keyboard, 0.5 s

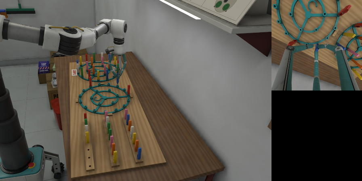R -62 664 1190, 0 100 -3, -25 3 97, 16, tips 0 -20 199, 11 4 199, -10 4 199. Base. Camera 769, 4 54 84, 100 -7 0

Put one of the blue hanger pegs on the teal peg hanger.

> f13 w1 x15
